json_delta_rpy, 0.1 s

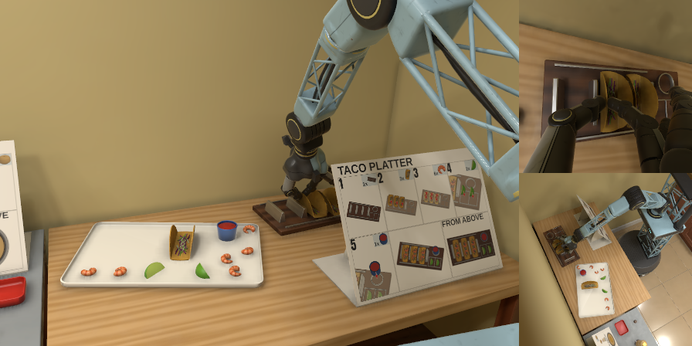R 903 53 936, 46 -18 -87, 14 -95 27, 0, tips 0 -11 176, 30 110 168, 0 11 178, -30 113 167. Camera -207 509 1461, 89 -26 -37, -27 -96 4

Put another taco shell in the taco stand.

{"arm": {"position": {"x": -0.1, "y": -0.1, "z": -1.8}, "thumb": {"thumb_x": 0.0, "thumb_y": -1.5, "thumb_z": 0.7}, "middle": {"middle_x": 0.0, "middle_y": 2.6, "middle_z": 1.4}}}
